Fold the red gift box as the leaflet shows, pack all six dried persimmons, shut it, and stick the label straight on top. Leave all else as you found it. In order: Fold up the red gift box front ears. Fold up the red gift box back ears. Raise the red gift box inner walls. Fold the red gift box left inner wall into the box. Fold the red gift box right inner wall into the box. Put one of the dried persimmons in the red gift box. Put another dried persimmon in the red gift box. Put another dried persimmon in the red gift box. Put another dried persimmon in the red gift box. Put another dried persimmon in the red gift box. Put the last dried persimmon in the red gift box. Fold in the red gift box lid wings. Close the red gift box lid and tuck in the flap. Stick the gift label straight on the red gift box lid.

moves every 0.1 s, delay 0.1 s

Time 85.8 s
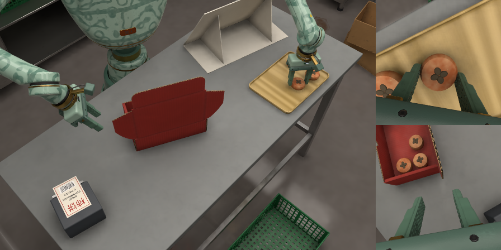C554 R437734418546588510525498403045e352674452 L610779496500599490400499490054e574682549

L497470499
L482461497499499500500
L463460492499497500500
L446470487499496500500
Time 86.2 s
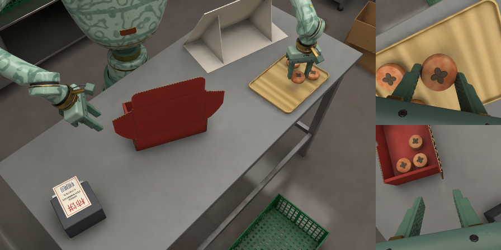C554 R437734418546588510525498403045e352674452 L605766495501599489401500489053e576676555

L435483484499495500500
L431490483498495500500
L430490483498495500500e500497492
L429490484498494501500e500497486
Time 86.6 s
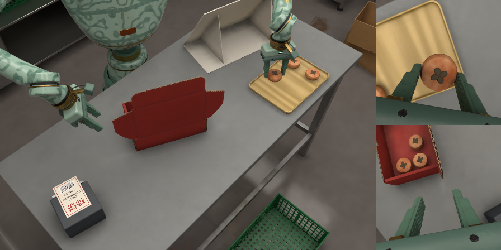C554 R437734418546588510525498403045e352674452 L579759488503599487402501482053e577671560

L429490483498494501500
L430490483498495500500
L430489483498495500500
L430490483498495500500
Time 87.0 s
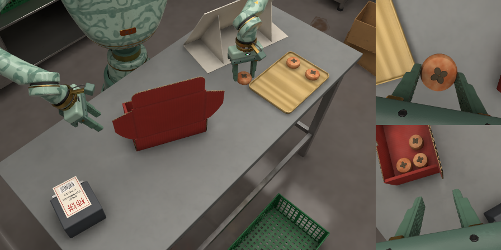C554 R437734418546588510525498403045e352674452 L550755481505599484403501474053e576671552

L430491482498495501500e487504450
L430493481498496501500
L431495480
L431497478
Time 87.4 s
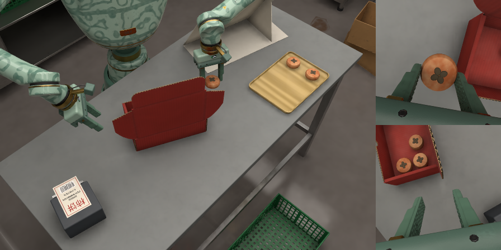C554 R437734418546588510525498403045e352674452 L521752474506598482405500468053e571673532

L431498477
L431498477
L434502478
L448517483
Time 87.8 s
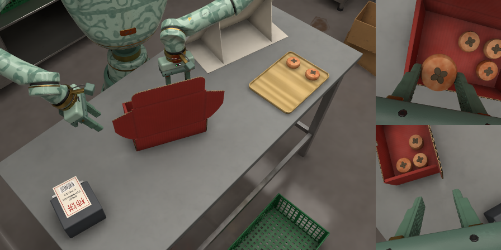C554 R436734418546588510525498403045e352674452 L492751464506598482405500468053e554676507

L464534489
L482544495499499501505
L495545499
L501540501
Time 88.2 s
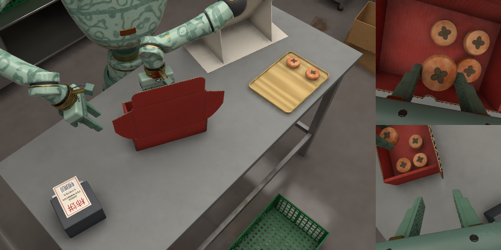C554 R436734418546588510525498403045e352674452 L479765460506598482406500467053e539686497

L502533501500501500500
L502523501
L502515501500500500510
L501507501499500500509
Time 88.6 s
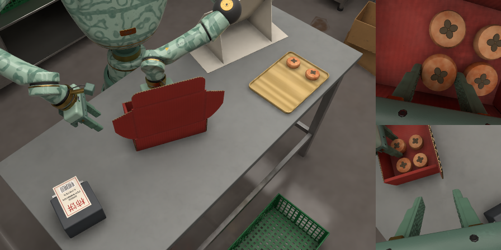C554 R436734418546588510525498403045e352674452 L479778460506598482405500468053e535694499

hold
L501500501500500500500
hold
hold
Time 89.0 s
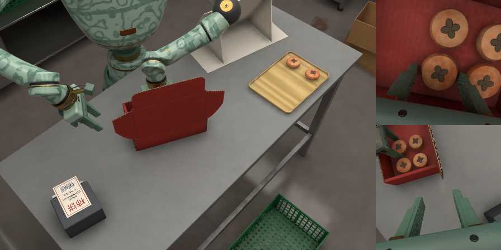C554 R436734418546588510525498403045e352674452 L479779460506598482405500468062e535696500

hold
L500484500
L500467500e508478494
L502449501e512466493
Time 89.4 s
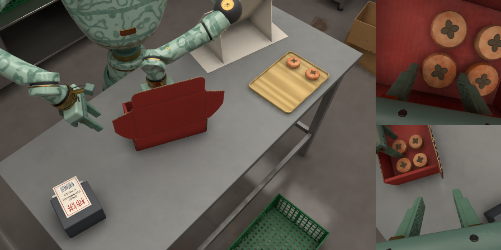C554 R436734418546588510525498403045e352674452 L480775460506598482405500468062e536694500

L507442503
L529453510
L553474519
L568490524
